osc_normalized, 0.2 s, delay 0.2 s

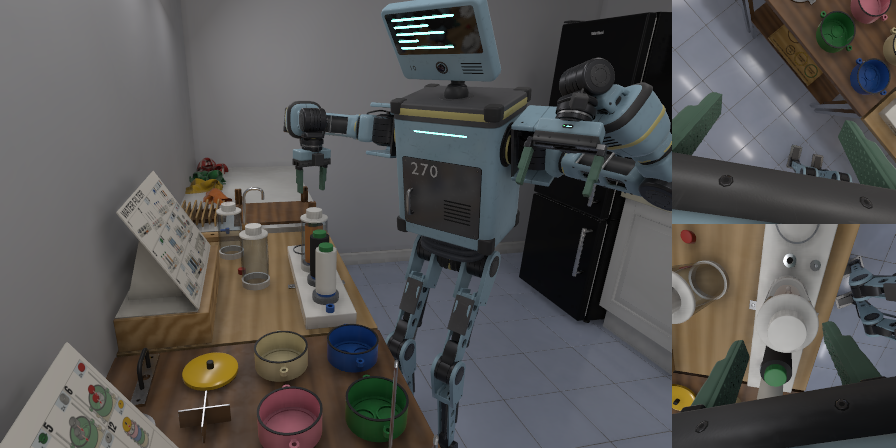R 328 -312 307, 2 -2 -100, -97 24 -2, 70. L 393 394 456, 44 -1 -90, 0 -100 1, 110. Base. Camera 1275 604 654, -72 -61 -33, -65 76 1

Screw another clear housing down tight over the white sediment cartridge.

[0.000, 0.000, 0.000, 0.000, 0.000, 0.000, -0.27, 0.000, 0.000, 0.000, 0.000, 0.000, 0.000, -1.00, 0.130, -0.071, -0.164]
